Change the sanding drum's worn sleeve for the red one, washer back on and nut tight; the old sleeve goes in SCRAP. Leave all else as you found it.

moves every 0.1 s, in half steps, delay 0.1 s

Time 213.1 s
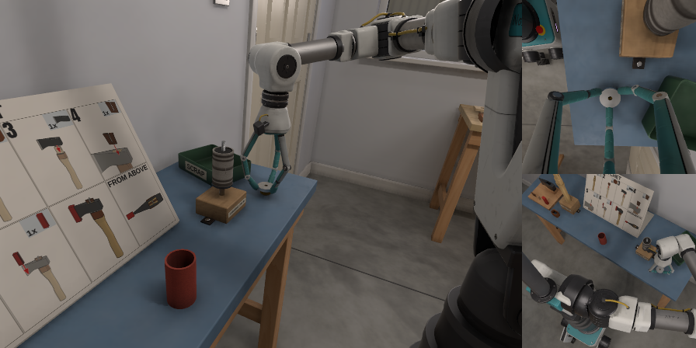C526 R512589431500600500440500580036t500478699i522513699m478514699e585499477

hold
hold
hold
Rt500505499i492496498m507496498
Rt500499500i500499500m501500500
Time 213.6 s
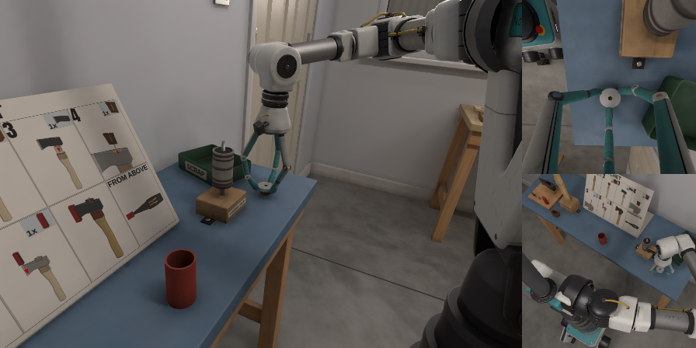C526 R512589431500600500440500580037t500477699i522513700m478513699e585499477

Ri501500500m499501500
Rt500499500i501501500m499501500
Rt500498500i502501500m498501500
Rt500497500i502501500m498501500
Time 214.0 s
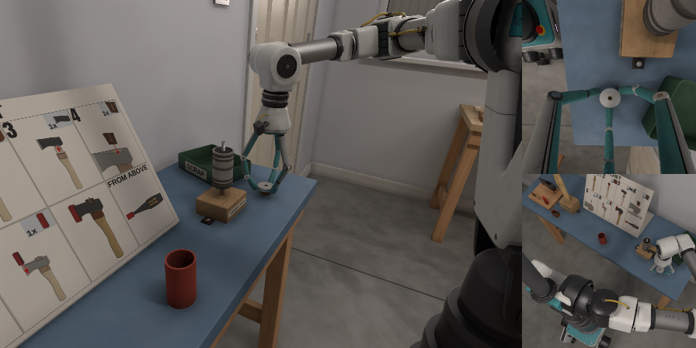C526 R512589431500600500440500580041t500475699i524514700m476514699e585499477

Rt500490500i507504500m493504500
Ri506503500m494503500
Rm496502500
Rt500498500
